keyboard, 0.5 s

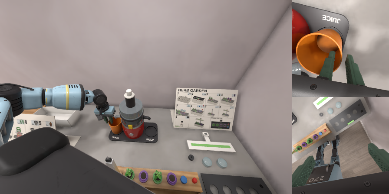R 352 77 82, 0 100 0, 92 0 -40, 110. L -247 539 422, 5 100 -1, -100 5 6, 23. Base. Head 23 38. Camera 1422, 0 61 79, 100 0 0

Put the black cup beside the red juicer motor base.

L> a3 r34 w43 q8
